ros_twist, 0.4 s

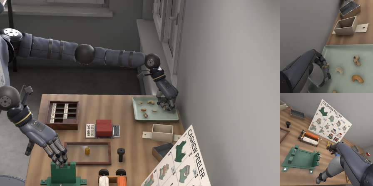R 503 -403 215, 0 0 -100, 100 0 0, 96, tips 15 -12 123, 21 106 124, 4 106 125, -13 107 122, -28 104 102. L 764 295 11, 0 0 -100, -88 47 0, 1, tips 17 -35 106, 19 -56 108, 7 -45 62, -10 -43 56, -22 -42 51. Base. Camera 988 -1451 1121, -17 85 -51, 97 23 6

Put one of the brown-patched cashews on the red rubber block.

right_twist: {linear: {x: 0.000, y: 0.000, z: 0.000}, angular: {x: 0.00, y: 0.00, z: 0.00}}
right_gripper: {position: 0.096}
right_thumb: {thumb_x: 0.000, thumb_y: 0.000, thumb_z: 0.000}
right_index: {index_x: 0.000, index_y: 0.000, index_z: 0.000}
right_middle: {middle_x: 0.000, middle_y: 0.000, middle_z: 0.000}
right_ring: {ring_x: 0.000, ring_y: 0.000, ring_z: 0.000}
right_little: {little_x: 0.000, little_y: 0.000, little_z: 0.000}
left_twist: {linear: {x: -0.095, y: -0.160, z: 0.105}, angular: {x: -0.02, y: 0.23, z: -0.58}}
left_gripper: {position: 0.000}
left_thumb: {thumb_x: 0.000, thumb_y: 0.000, thumb_z: 0.000}
left_index: {index_x: 0.000, index_y: 0.000, index_z: 0.000}
left_middle: {middle_x: 0.000, middle_y: 0.000, middle_z: 0.000}
left_ring: {ring_x: 0.000, ring_y: 0.000, ring_z: 0.000}
left_little: {little_x: 0.000, little_y: 0.000, little_z: 0.000}
cmd_vel: {linear: {x: 0.000, y: 0.000}, angular: {z: 0.000}}
